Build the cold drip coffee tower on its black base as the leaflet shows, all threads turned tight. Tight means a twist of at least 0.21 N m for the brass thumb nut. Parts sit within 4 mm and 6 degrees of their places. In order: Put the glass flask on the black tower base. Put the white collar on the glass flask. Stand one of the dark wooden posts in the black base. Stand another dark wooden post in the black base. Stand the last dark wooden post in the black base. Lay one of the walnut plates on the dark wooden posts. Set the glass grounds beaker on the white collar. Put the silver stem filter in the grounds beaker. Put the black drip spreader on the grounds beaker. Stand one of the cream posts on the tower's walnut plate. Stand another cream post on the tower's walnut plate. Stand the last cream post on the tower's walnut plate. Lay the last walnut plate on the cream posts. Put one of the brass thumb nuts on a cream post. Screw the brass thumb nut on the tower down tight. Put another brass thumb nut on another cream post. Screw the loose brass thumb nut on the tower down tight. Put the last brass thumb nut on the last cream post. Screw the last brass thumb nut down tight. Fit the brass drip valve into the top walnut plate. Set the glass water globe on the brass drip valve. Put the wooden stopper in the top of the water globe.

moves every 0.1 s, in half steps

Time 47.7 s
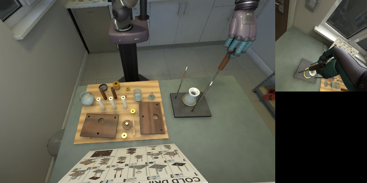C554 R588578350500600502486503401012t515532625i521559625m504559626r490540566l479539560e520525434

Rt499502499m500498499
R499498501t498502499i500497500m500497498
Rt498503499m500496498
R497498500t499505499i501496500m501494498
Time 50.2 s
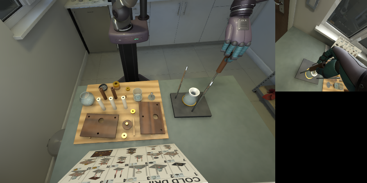C554 R588584350505600501486502401012t515531625i522558626m504559626r490540566l479539560e517523434

R489574503493502462500
R489580503494502460500t499503499i499501500m499499500
R489592503496502465500t499505498
R490606504496500473500t499507498m499498500
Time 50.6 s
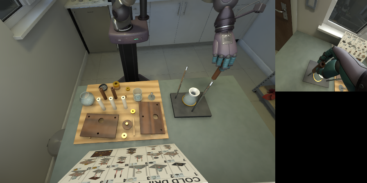C554 R588596350525597498485502401014t515530625i521559626m504559626r490540566l479539560e512519435

R492618503497500480500t499509497i499500499m500497499
R493626501497500483500t499511497m501495499
R493630501t499512497i500498500m502494498
R494630500
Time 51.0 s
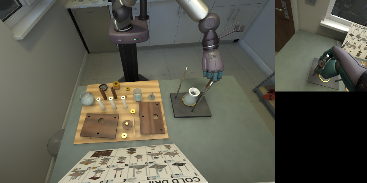C554 R588613350534594497486502401013t515531624i520560625m504559626r490540566l479539560e516523434

R496622501
R496608501
R496582501
R496558501
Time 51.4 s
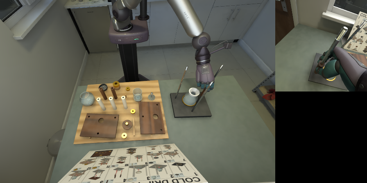C554 R587634350535594497486502401013t515531625i521559626m505559626r490540566l479539560e525531433

R496532501
hold
hold
hold
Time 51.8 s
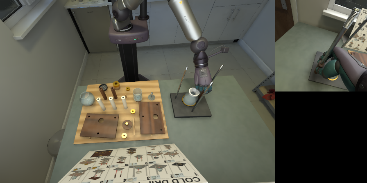C554 R587637350535593497486502401013t515531625i521559626m505559626r490540566l479539560e527533433

Rt498502499i500499499m499499499
Rt499501500i500499500m500499500
Rt500499500i500501500m500501500
R497494503t500498500i499504500m500503500
R497470503t500496500i499506500m500505500
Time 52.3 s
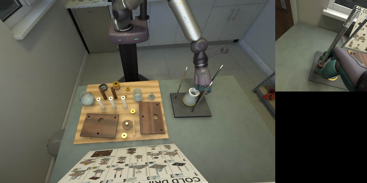C554 R587638350535594497486502401019t515528625i520561626m505562626r490540566l479539560e527533433

R499440501t500490499i501512500m500511500e469470497
R499402501t500494500i502509500m501509500e449452500
R499374501t500497499i503505499m501506499e438442503
R499354501t500501500i502501500e433440510
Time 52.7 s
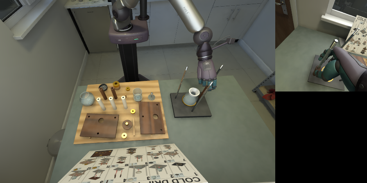C554 R587623350535594497485502401035t515521624i522571625m506571625r490540566l479539560e521527433

R499346504e436442513
R499344504i501500500m501500500
R497344503
R497346503
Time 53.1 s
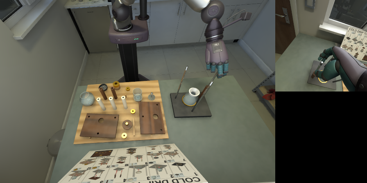C554 R587599350535594497485502401034t515522625i524571625m506572625r490540566l479539560e511518435

R494350503
R482368504500502500500
R463394506501506501500
R431438507503510506500
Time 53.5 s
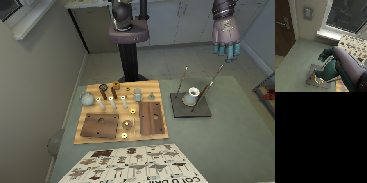C554 R584579350535594496484502401034t515522625i524571625m507572625r490540566l479539560e505513439

R402476510504516507500
R377510509504518510500
R364530511504520510500
R357540509504522510500
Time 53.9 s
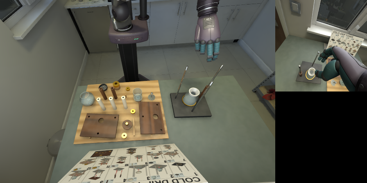C554 R566580351530595495474503403034t515522625i524571625m507572625r490540566l479539560e498507444

R354544509506522511500
R353546511506522511500
R353546511506522511500
R354546512506522511500
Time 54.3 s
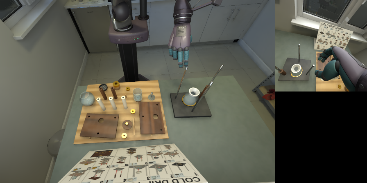C554 R543588353524597495463504407034t515522625i524571625m507572625r490540566l479539560e492504449

R354544512506524511500
R356544511506524511500
R353546511506522511500
R353546511506522511500
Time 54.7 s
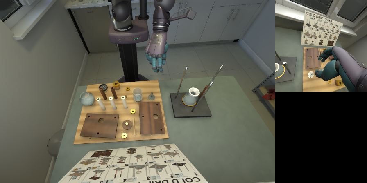C554 R520595354517598495451504413034t515522625i524571625m507572625r490540566l479539560e487502452

R353544511506522511500
R354544512506522511500
R356544511506522511500e482500493
R354546509504522513500
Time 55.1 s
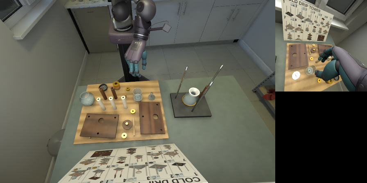C554 R497602355511599497441504420034t515522625i524571625m507572625r490540566l479539560e485501452

R354546509504524513500
R354546509504522513500
R356546511504522510500
R364550511504520510500
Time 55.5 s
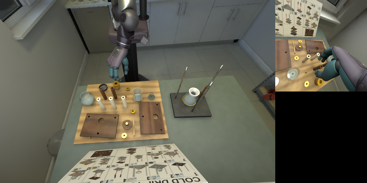C554 R474610356504600498431502427034t515522625i524571625m507572625r490540566l479539560e483502449

R377556509504520510500
R407570508
R438580505501510504500
R467576504
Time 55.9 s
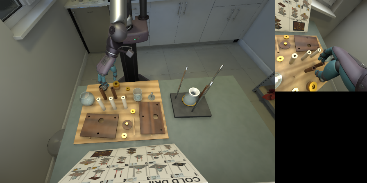C554 R459621357501600500426500433034t515522625i524571625m507572625r490540566l479539560e484505441

R487560504
R496534504
R499516504
hold
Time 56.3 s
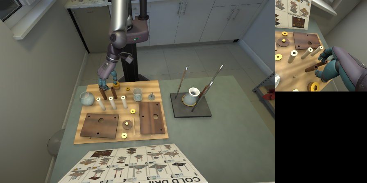C554 R458627358500600500425500434034t515522625i524571625m507572625r490540566l479539560e488509436

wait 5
R500500500
hold
hold
hold
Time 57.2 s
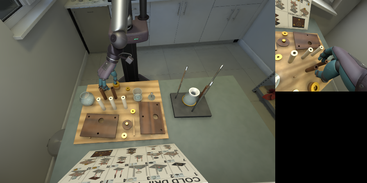C554 R458628357500600500425500434034t515522625i524571625m507572625r490540566l479539560e488509435

hold
R499514501
R500532503
R500550503
R500556503e531534461
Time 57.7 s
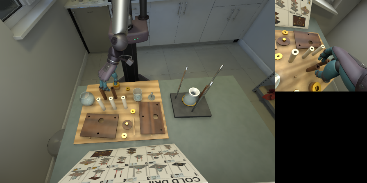C554 R459631357500600500425500434034t515522625i524571625m507572625r490540566l479539560e490511432

R499550504
R497538503
R497522503
hold
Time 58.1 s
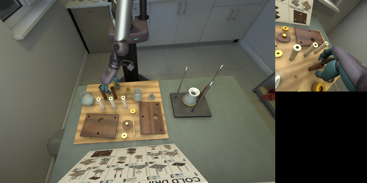C554 R459639358500600500425500433034t515522625i524571625m507572625r490540566l479539560e495515428

R499504501
hold
hold
hold
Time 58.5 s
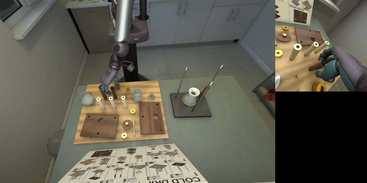C554 R459639357500600500425500434034t515522625i524571625m507572625r490540566l479539560e495516427

Rt501509500i498497500m498496501
hold
Rt501509500i499497501
Ri499497501m499496501
